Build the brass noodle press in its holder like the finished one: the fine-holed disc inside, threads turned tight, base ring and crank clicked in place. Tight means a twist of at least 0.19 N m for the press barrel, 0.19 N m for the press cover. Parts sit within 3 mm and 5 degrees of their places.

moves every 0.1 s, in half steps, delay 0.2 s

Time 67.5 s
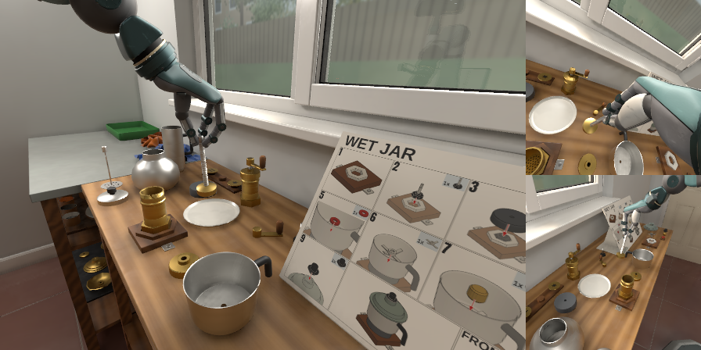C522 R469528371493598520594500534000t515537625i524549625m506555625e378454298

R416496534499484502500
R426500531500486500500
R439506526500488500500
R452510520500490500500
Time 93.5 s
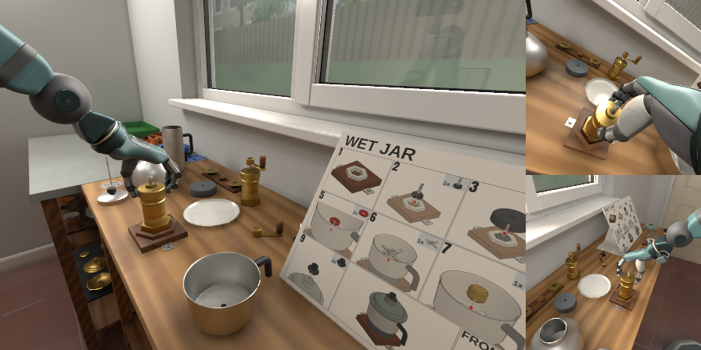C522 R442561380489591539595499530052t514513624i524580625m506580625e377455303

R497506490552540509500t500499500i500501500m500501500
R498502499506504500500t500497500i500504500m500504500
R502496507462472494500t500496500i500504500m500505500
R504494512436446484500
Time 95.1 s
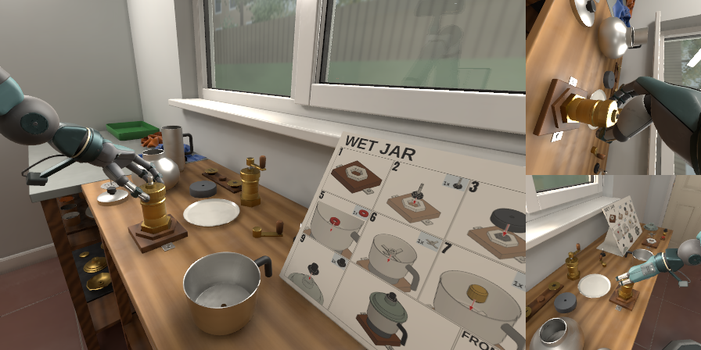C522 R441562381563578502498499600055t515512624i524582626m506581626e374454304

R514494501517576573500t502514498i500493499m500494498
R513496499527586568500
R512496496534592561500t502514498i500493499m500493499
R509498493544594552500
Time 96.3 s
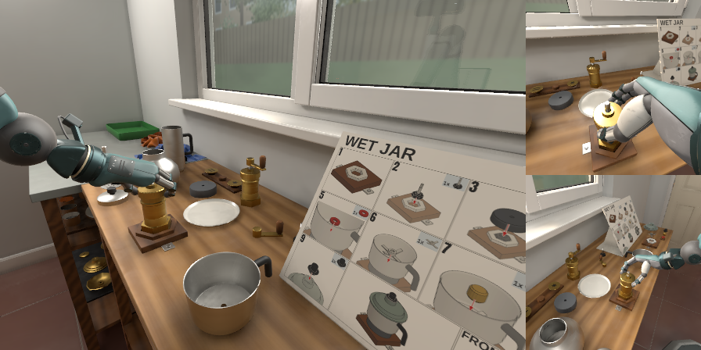C522 R442562380497572569600500504056t513511624i524582625m506582625e378455303

hold
R502498505475484497500m500501500
R503494510449466493500t501499500m500501500
R501492513433446485500t501500500i499500500
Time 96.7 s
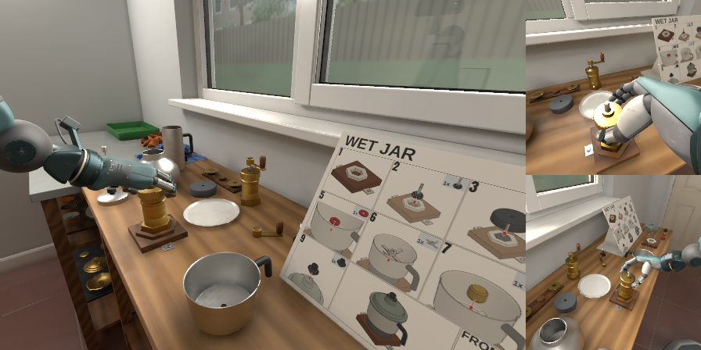C522 R442562380495576564600500508062t514508624i525586625m506585625e378455303

R501492513430428477500
R499494513433416468500
R494498510442408461500
R490500509452406452500
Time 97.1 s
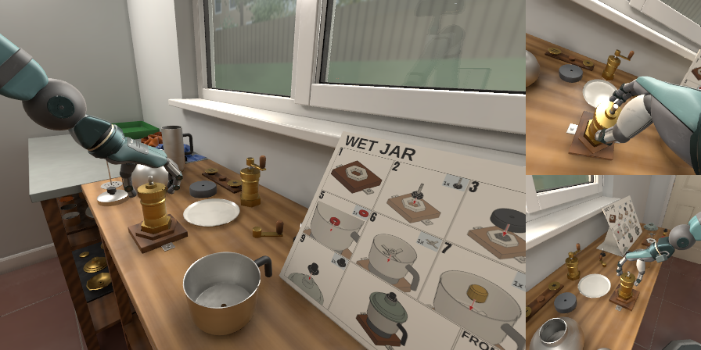C522 R442561381494599509578499562063t515508624i524586625m506585625e378455304

R489500506462406442500
R487504501471412435500
R486506499479418427500t500505500i500495500m500495500
R486506497488436431500
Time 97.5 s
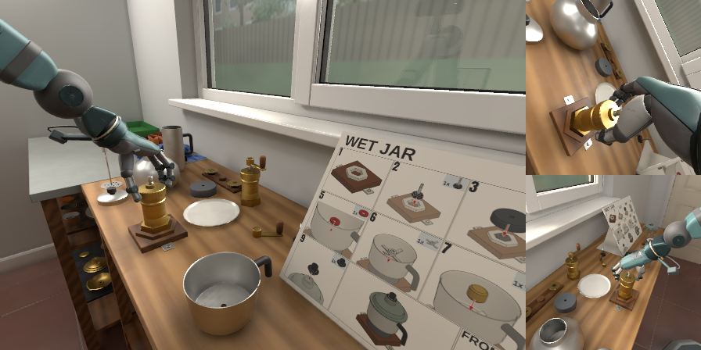C522 R442562381533594492529499596063t515508624i524586625m506585625e376455305

R489504496498458445500t500505500i500495500m500495500
R498500499500492489500t501500500i500495500m500495500
R506498502500526534500t500503500i500499500m500499500
R511496504508554563500t500509500i500497500m500497500
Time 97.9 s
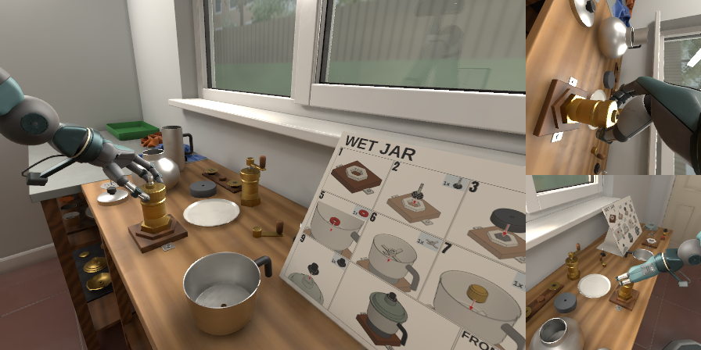C522 R441562381563577502498499600055t515511624i524581625m506581625e374454304

R514494503517574573500t501515499i500496500m500496499
R515494499525586570500i499495500m500494499
R512498496534592562500t502514498i499493499m500492498
R509498493544594553500
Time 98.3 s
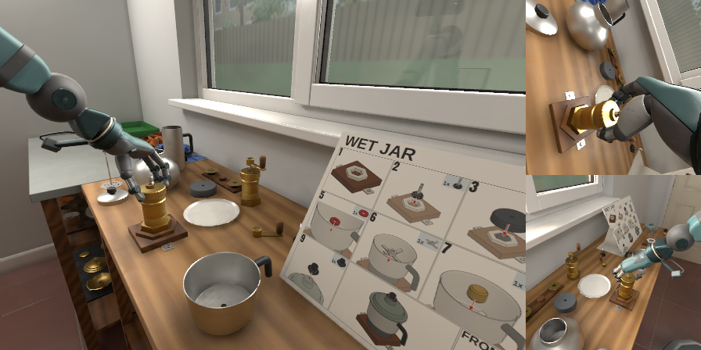C522 R442562381517598493547499588053t514513625i524581626m506581625e377455305

R506500490551594545500m500493499
R503504486564588535500
R501506485571582527500t502511499i500496499m500495499
R499506487570564519500t501504500i500499500m500498500
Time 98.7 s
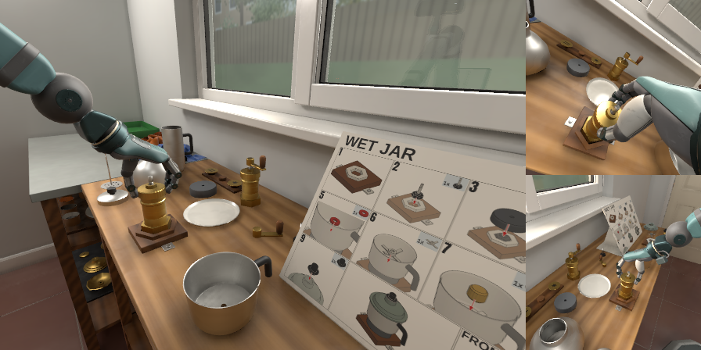C522 R442562381488594531592499538052t514513624i524580625m506580625e377455303

R497506490556542511500t500499500i500501500m500501500
R499502497512508502500t500497500i499503500m500503500
R502498505465476495500t500495500i499504500m500504500
R502494511437448484500t500496500
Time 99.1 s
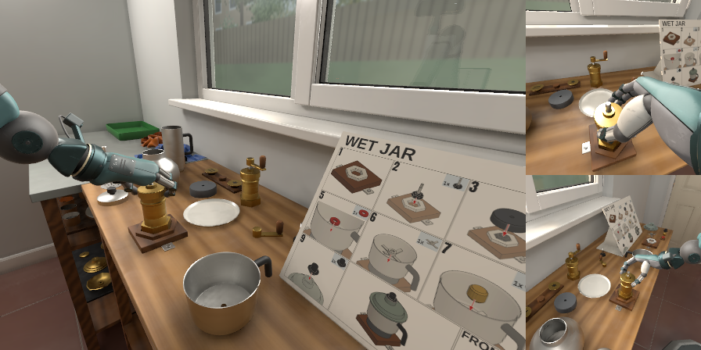C522 R442562380495578563600500509056t513511624i524582625m506582625e377455303

R501494513428426474500i500503500
R499494513433414468500t501499500
R494496510442410461500
R490498509454408452500t501500500
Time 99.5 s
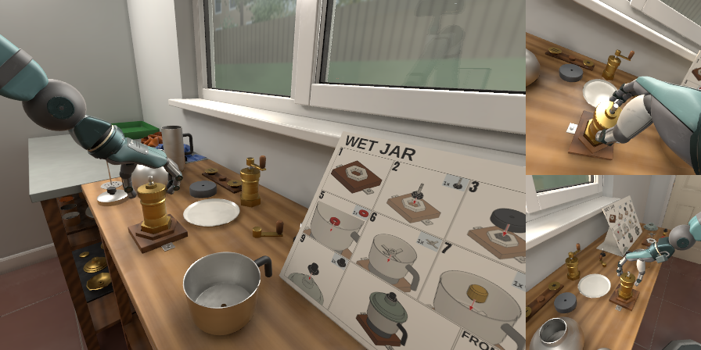C522 R442562381491599515583499556063t513507624i523586625m506585625e378455304

R489500506463408445500t501500500
R487504501471410435500m501501501
R486506499479418427500t501506500i500495500m501495501
R486506497489434429500m501495500
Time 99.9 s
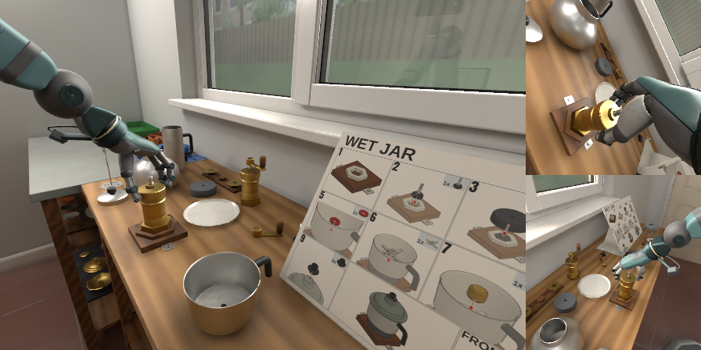C522 R442562381532594492529499596063t515507624i524586625m506585625e376455305

R491506496496456445500i500495500m500495500
R498502499500492489500t500499500i500495500m500499500
R505496504502526535500t500503500i500498500m500498500
R511494504507554565500t501509500i500497500m500496499
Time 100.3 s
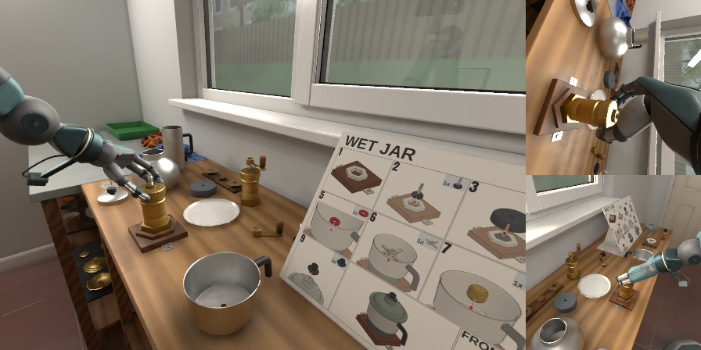C522 R441562381564577502497499600055t515511624i524581625m507582626e374455304

R514494503515574572500t501515499i500495500m500494499
R513496499525586570500
R512498496534592562500t502514498i499493499m500493499
R509498493544594551500
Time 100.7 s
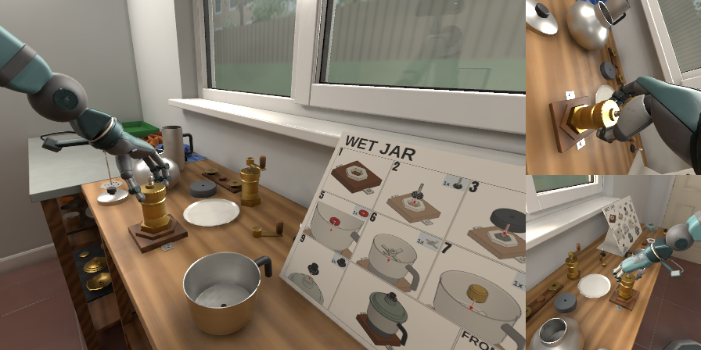C522 R442562381516598492547499588053t514513624i524581626m507580625e377456305

R506500490554594544500
R503502486563590537500t503514499
R501506485570582529500t503511499i500495499m500495499
R499506487570564519500t501504500i500498500m500498500
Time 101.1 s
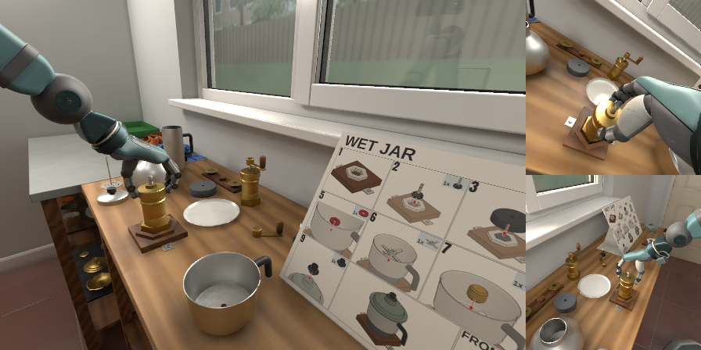C522 R442562381488595530592499538052t514513624i524580625m507580625e377455303

R496506488561544509500t500499500i500501500m500501500
R497504492537524504500t500497500i500503500m500503500
Rt501496500i500505500m500505500
hold
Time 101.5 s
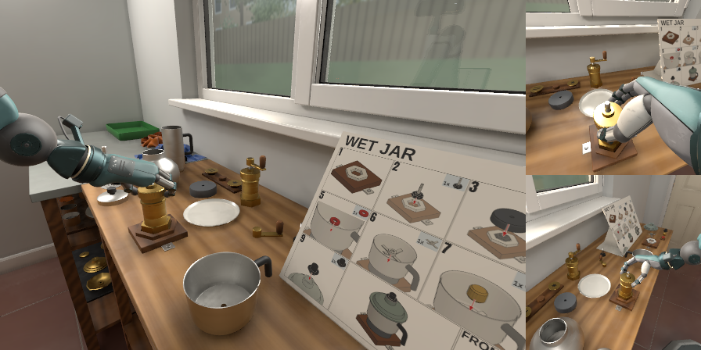C522 R442562380497572569600500504056t513511624i524582625m507582625e378455303

hold
R502498505475484497500
R503494508449466493500t501500500
R502492511433446485500
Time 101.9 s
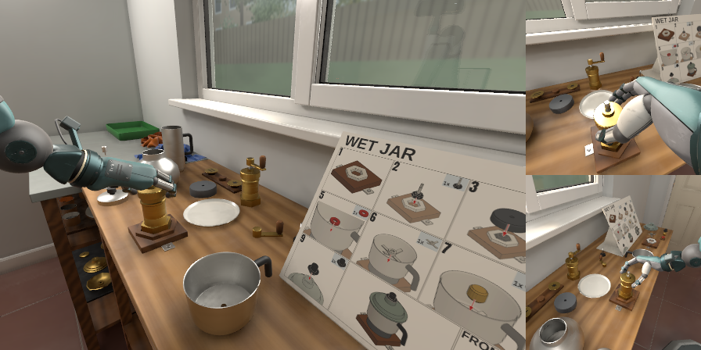C522 R442562380495576564600500508063t514508624i524586625m507586625e378455303

R501492513430426477500
R499494514434414466500
R494498510443408459500
R491500507452408451500
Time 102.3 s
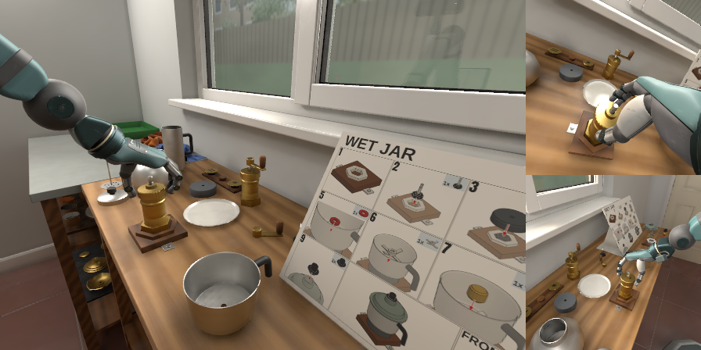C522 R442562381491598515583499556063t515508624i524586625m507586625e378455304

R489500506462408444500
R486504503471412435500
R486506499479418427500t500506500i500495500m500495500
R486506497488434431500
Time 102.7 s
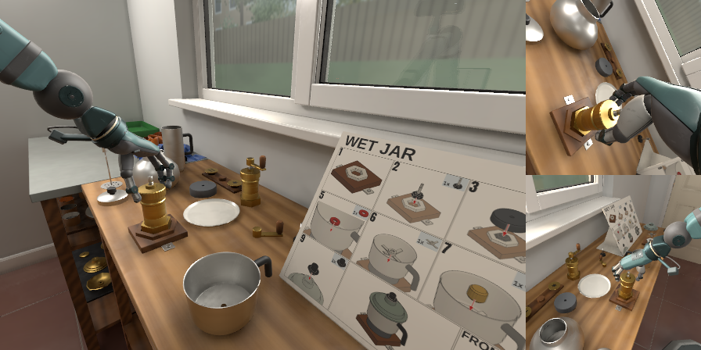C522 R442562381532594492529498596063t515508624i524586625m507586625e376455305

R491504496496458445500i500495500m500495500
R498502499500492489500t500499500i500499500m500499500
R506496502502526535500t500505500i500498500m500498500
R511494504508554563500t501510500i499495500m500496500
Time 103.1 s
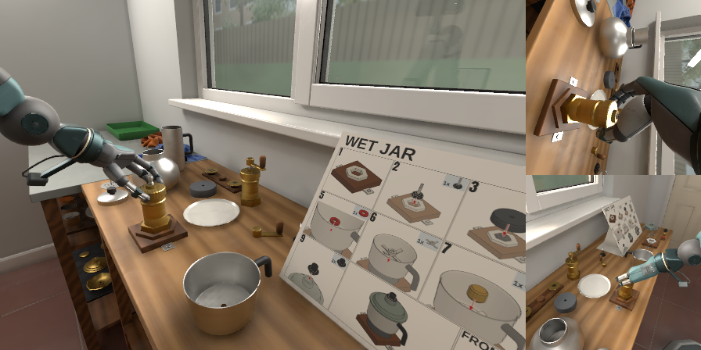C522 R441562381560580500501499600056t515511624i524582625m507582625e374455304

R514494503515574572500t501515499i499494500m500494499
R513496499525586570500i499494500
R512498496534592562500t502514498i499492499m500493498
R509498493544594553500t503514498m500494499
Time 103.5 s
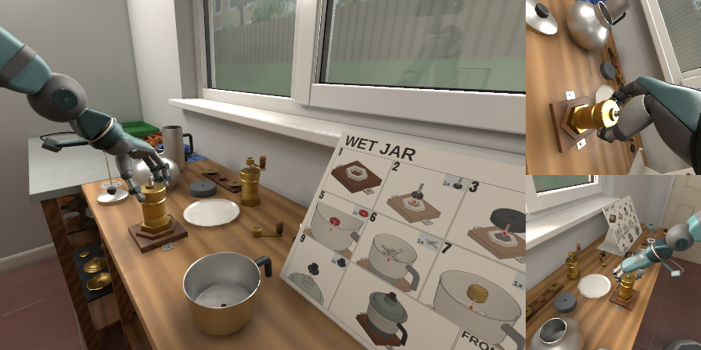C522 R442562381517598492547499588052t513513624i524581626m507580625e377455305

R506500490552594544500
R503502486564588535500
R501506485571580527500t503511499i500495500m500496500
R499508487570564519500t501504500i500498500m500498500
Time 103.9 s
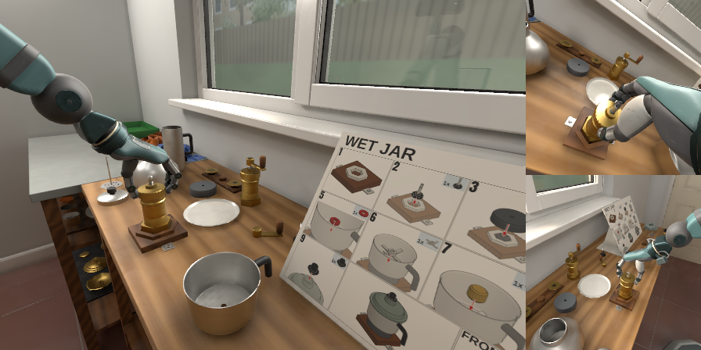C522 R442562381488594531592499538052t513513624i524580625m507580625e377455303

R497506490557542509500t500499500i500501500m500501500
R499502497513508501500t500497500i500503500m500503500
R502496505465476495500t500496500i500505500m500504500
R502494511437448484500
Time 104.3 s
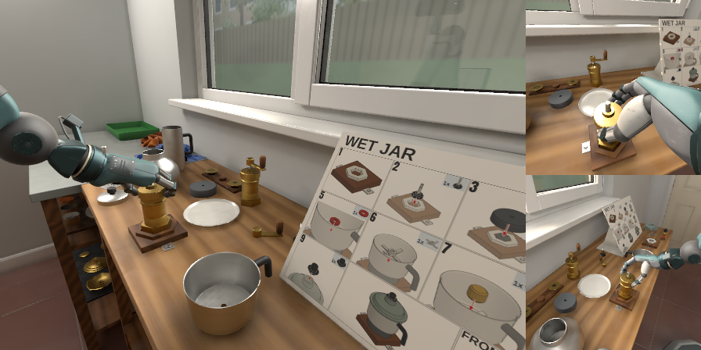C522 R442562380495577563600500509056t513511624i524582626m507582625e377455303

R501492513428426476500t500497500
R499494513431414467500t501499500m500501500
R494498510442410461500t502499500m500501500
R490500509454408452500
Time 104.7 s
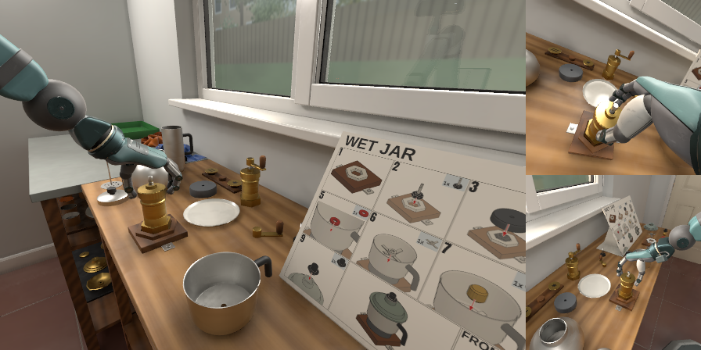C522 R442562381491599515583499556062t513508624i524586626m507585625e378455304

R489500506462408444500
R487504501471410435500
R486506499479418427500t501506500i500496500m500495501
R486506497489434429500
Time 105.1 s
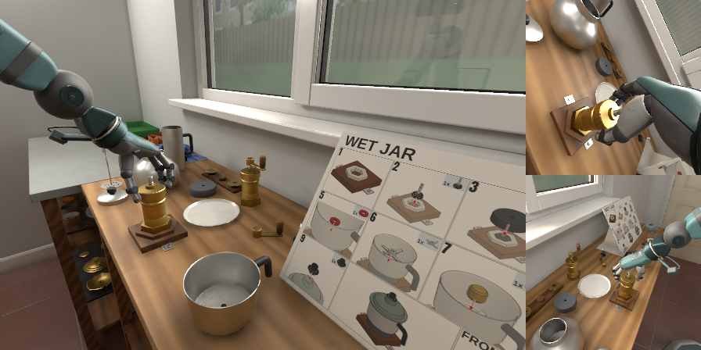C522 R442562381532594491529499596063t515508624i524586626m507585625e376455305

R489504496496456445500i500496500m500495500
R498500499500492489500t500499500i500495500m500499500
R505496504502526535500t500499500i500499500
R511494504508554563500t500505500i499499500m500497499
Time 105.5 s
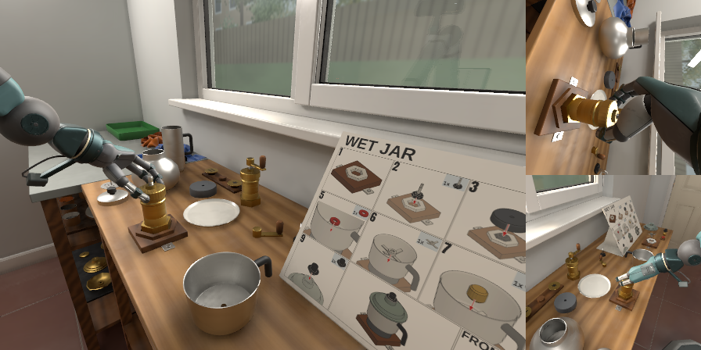C522 R441562381564577502497499600056t516511624i524582626m507582626e374455304

R514494503517576573500t501512500i499498500m500495499
R513496499526588570500t501515499i499494500m500493499
R512498496532590562500t501513499i499494499
R509498493542592553500t502513498i500492499m500492499
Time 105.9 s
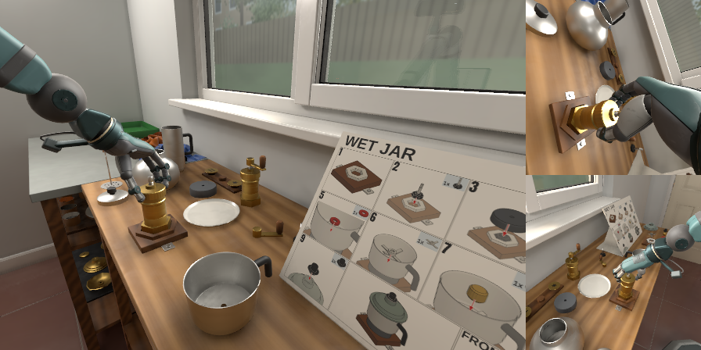C522 R442562381516598493547499588053t514513625i524581626m507581625e377455305

R506502490554594544500
R503504486564590535500
R501506485570580529500t503510499i499495499m500495499
R499506487570564519500t501504500i499499500m500498500
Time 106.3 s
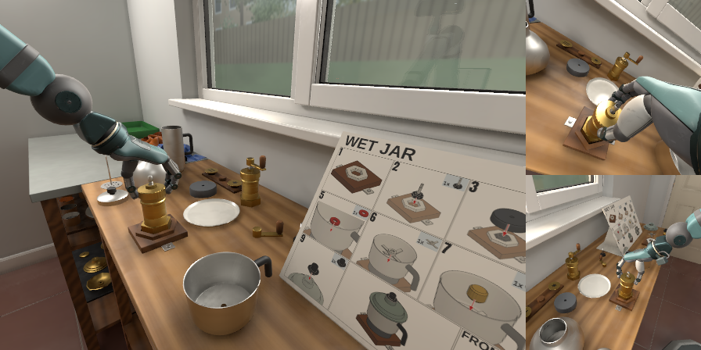C522 R442562381488594531593499538052t513513624i524580625m507580625e377455303

R496506488560546510500t500499500i500501500m500501500
R497504492535524503500t500497500i500504500m500503500
R499502497513508501500t501496500i500505500m500505500
hold
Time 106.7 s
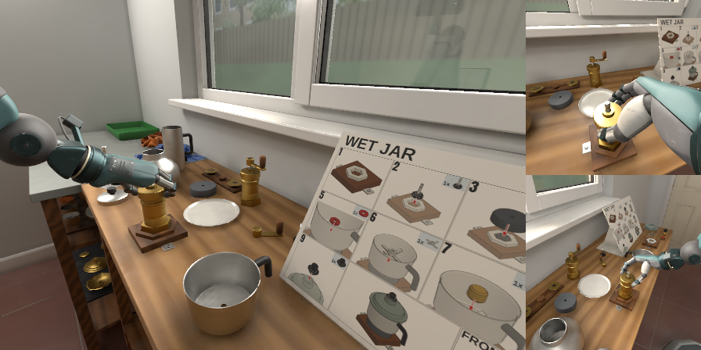C522 R442562380497572569600500504057t513510624i524583625m507582625e378455303

hold
R502498505475484497500t501499500
R503494510449466493500
R502492511433444485500
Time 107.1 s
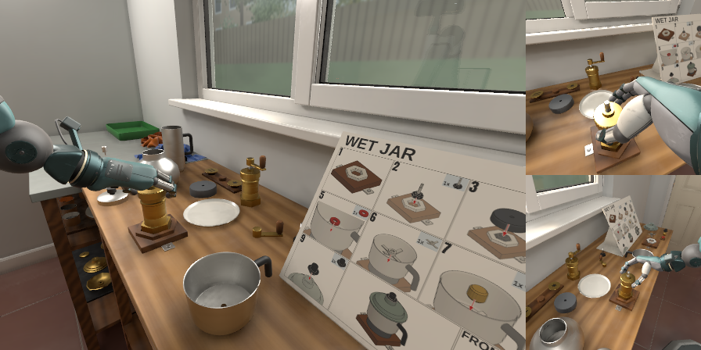C522 R442562380495576564600500507062t514508624i524586625m507586625e378455303

R502494511430426475500t501500500
R499496513434416466500
R494496510442410461500
R490498509452408451500
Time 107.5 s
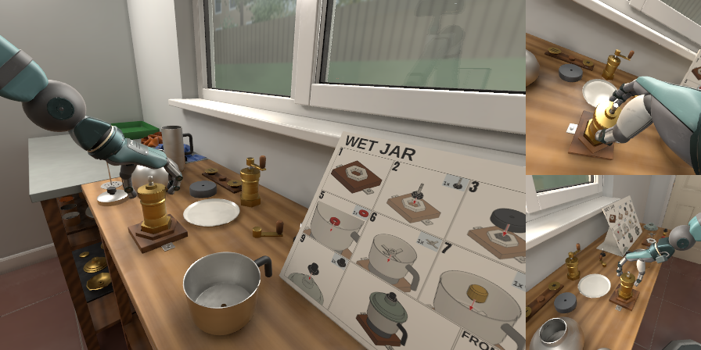C522 R442562381492598515583499555063t515508624i524586625m507586625e378455304

R489500506462406444500
R486504503470410435500
R486506499479418427500t500506500i500495500m500495500
R486508497489434429500
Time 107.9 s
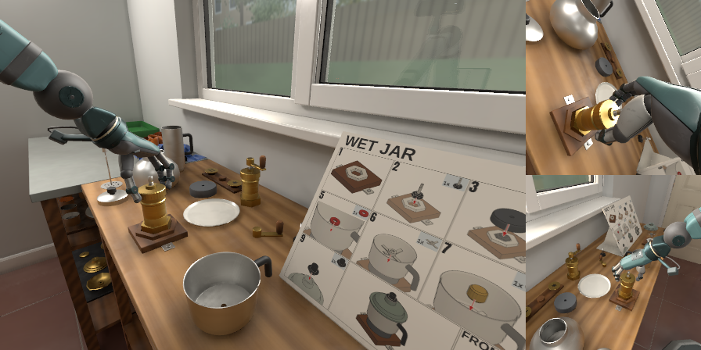C522 R442562381532594491529499596063t515508624i524586625m507586625e376455305

R489506496496458445500i500495500m500495500
R498500499500492489500t500499500i500495500m500495500
R505496504502526535500t500504500i500498500m500498500
R511494504507554565500t500510499i499496499m500496499
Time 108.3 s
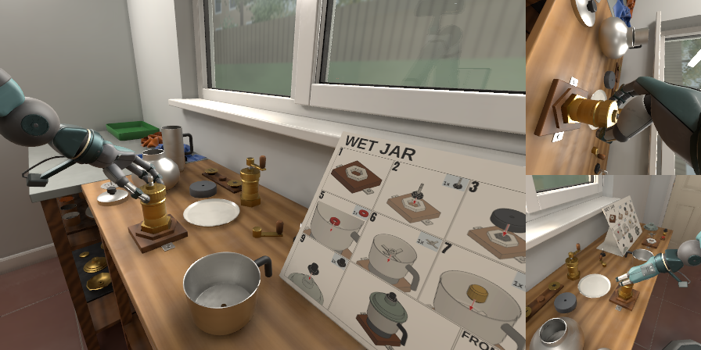C522 R441562381560580501500499600055t515511624i524581626m507581625e375455304

R514494501514574574500t501516499i499496500m500496499
R513496499525586570500i499495500m500495499
R512496496534592561500t502515499i499493500m499493499
R512498492544594552500
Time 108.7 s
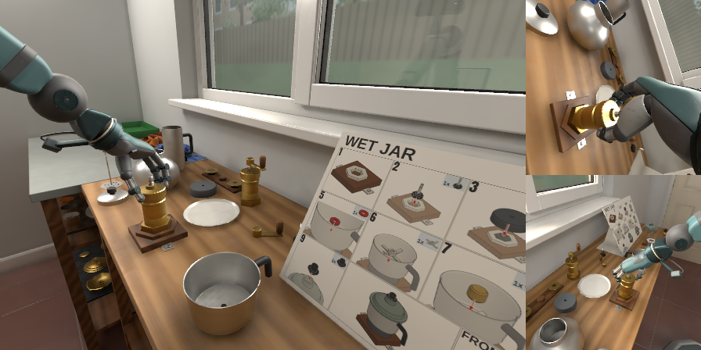C522 R442562381516598492547499588053t514513624i524581626m507581625e377456306

R508502490552594544500
R503504486564588535500m500493499
R501506486571580527500t501511499i500495499m500495499
R499506487569564520500t500504500i500499500m500498500
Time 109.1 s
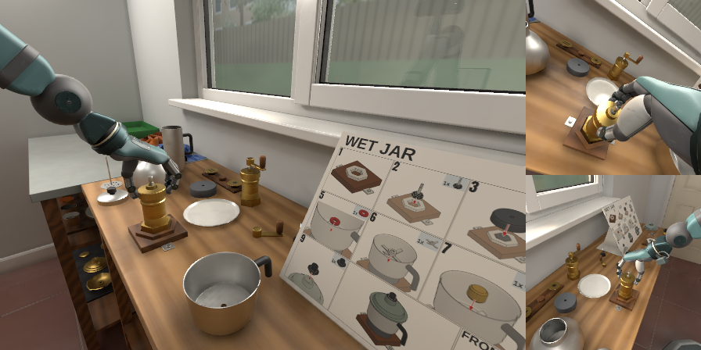C522 R442562381489594531592499538052t515513625i524580626m506581625e377455303

R500506489556542511500t500499500i500501500m500501500
R501502496512508502500t500497500i500503500m500503500
R502496505465476495500t500495500i500505500m500505500
R502494511437446484500
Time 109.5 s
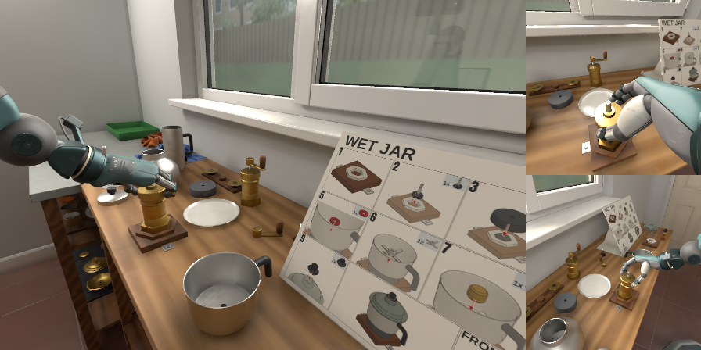C522 R442562380495577563600500508056t515511625i524582626m506582625e378455303

R501494513428426476500m500502500
R499494514431414467500t500499500
R496496511442410461500t501500500
R490498509452408452500
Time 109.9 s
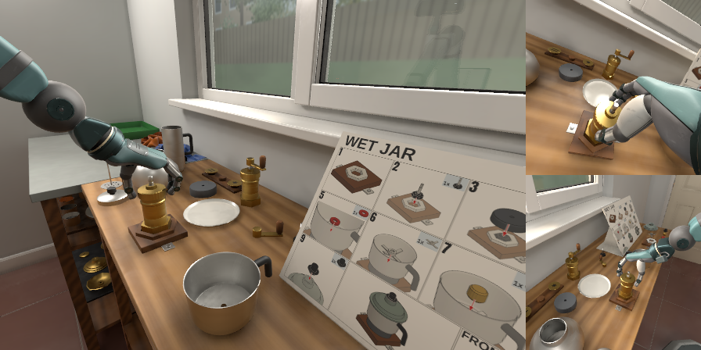C522 R442562381491599515583499556064t514507625i524586626m506586625e378455304

R489500506462408444500
R487504501470410433500
R486506499479418427500t500504500i500496500m500495501
R486506497488436431500i500491500
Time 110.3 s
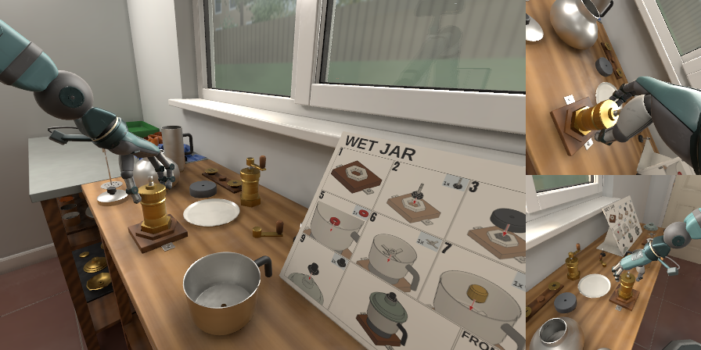C522 R442562381540591493521498598063t515507625i524586626m506586625e376455305

R491504496497458447500i500496500m500495500
R498500499500492489500t500504500i500500499m500495500
R504496501502526535500
R511494504508554563500t500501500i500499500m500499500
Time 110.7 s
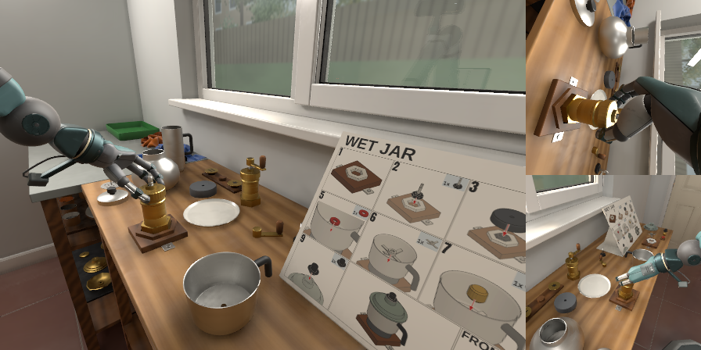C522 R441562381563577502498499600056t515511625i524582626m506581626e375455304

R514494503515574572500t501505500i499496500m500497499
R513496499525586570500t502511499i499494500m500495498
R512498496534592561500t502513498i499494499m500494498
R509498493544594552500t502514499i500493500m500493499
